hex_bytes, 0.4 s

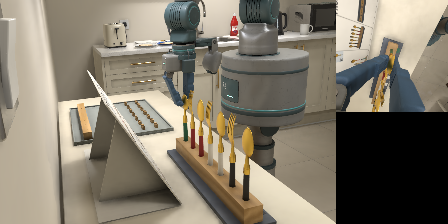R 40 275 944, 1 100 0, 95 -1 32, 9. Base. Camera 444, -1 30 95, 100 4 0

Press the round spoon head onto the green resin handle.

80080080080080080083C800800800
